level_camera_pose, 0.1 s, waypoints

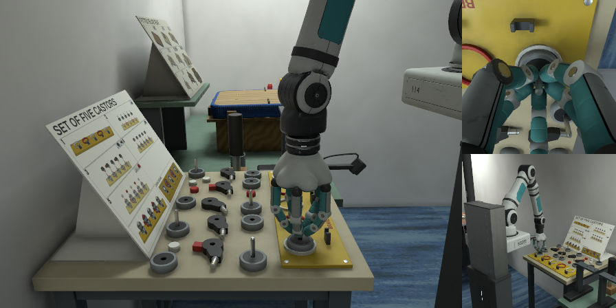R 118 347 614, 0 100 0, -83 0 -55, 13, tips 0 -15 146, 14 -4 146, 9 11 146, -9 12 146, -14 -4 146. Base. Camera 399, -1 31 95, 100 4 0
R530587404500600500417500445013t500500500i500500500m500500500r500500500l500500500 B500500500

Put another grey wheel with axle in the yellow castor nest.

R529585404500600500417500444013 B501500500
